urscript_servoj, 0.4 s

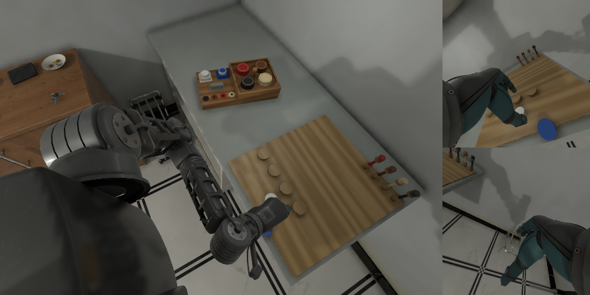R joints -54 54 47 131 58 -57 14, 368 -465 928, 0 0 -100, 100 0 0, 96, tips 15 -12 123, 21 106 124, 4 106 125, -13 107 122. L joints 15 32 -70 135 -29 -104 80, 355 79 879, 29 4 -96, -92 -27 -28, 40, tips 15 -9 125, 15 -84 126, 6 -43 74, -10 -40 66. Torso joints 357. Base. Head 72 64. Camera 179 59 1500, 14 42 -90, 95 -31 0
servoj([-0.9508, 0.9488, 0.8191, 2.2794, 1.0172, -1.0012, 0.2464]) # right
rq_move(0) # right
set_thumb([0.015, -0.012, 0.123]) # right
set_index([0.021, 0.106, 0.124]) # right
set_middle([0.004, 0.106, 0.125]) # right
set_ring([-0.013, 0.107, 0.122]) # right
servoj([0.2670, 0.5526, -1.2239, 2.3597, -0.5144, -1.8078, 1.4000]) # left
rq_move(150) # left
set_thumb([0.015, -0.009, 0.125]) # left
set_index([0.015, -0.084, 0.126]) # left
set_middle([0.006, -0.043, 0.074]) # left
set_ring([-0.010, -0.040, 0.066]) # left
set_torso([0.357])
set_base([0.000, 0.000, 0.0000])
set_head([1.2551, 1.1174])

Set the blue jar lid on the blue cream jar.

servoj([-0.9504, 0.9491, 0.8178, 2.2789, 1.0165, -0.9998, 0.2467]) # right
servoj([0.2244, 0.5360, -1.3639, 2.2259, -0.6249, -1.6939, 1.4753]) # left
rq_move(151) # left
set_index([0.015, -0.085, 0.126]) # left
set_head([1.2533, 1.1174])
